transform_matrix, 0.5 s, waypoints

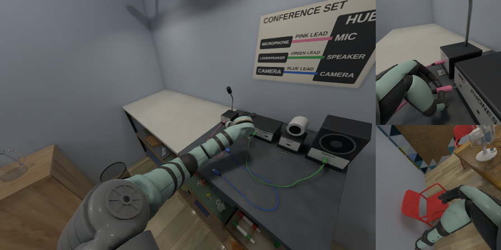R 149 -401 454, 91 -30 -29, -39 -83 -39, 81, tips 13 -10 103, 18 89 104, 3 90 105. L 696 374 38, 62 4 -78, 6 -100 -1, 2, tips 14 -26 91, 16 -44 93, 5 -38 52. Base. Head 49 27. Camera 160 70 502, 48 67 -56, 74 -65 -15
right matrix: 0.122 -0.394 0.911 0.149 -0.470 -0.831 -0.296 -0.401 0.874 -0.392 -0.287 0.454; gripper: 0.081; thumb: 0.013 -0.010 0.103; index: 0.018 0.089 0.104; middle: 0.003 0.090 0.105
left matrix: 0.778 0.063 0.625 0.696 0.046 -0.998 0.044 0.374 0.626 -0.006 -0.780 0.038; gripper: 0.002; thumb: 0.014 -0.026 0.091; index: 0.016 -0.044 0.093; middle: 0.005 -0.038 0.052
base: 0.000 0.000 0.000
head: 0.857 0.469

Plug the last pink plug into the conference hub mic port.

right matrix: 0.122 -0.394 0.911 0.149 -0.472 -0.831 -0.296 -0.401 0.873 -0.393 -0.287 0.454
left matrix: 0.779 0.063 0.624 0.705 0.045 -0.998 0.045 0.375 0.626 -0.007 -0.780 0.039; gripper: 0.000; thumb: 0.015 -0.034 0.087; index: 0.018 -0.035 0.087
head: 0.855 0.468
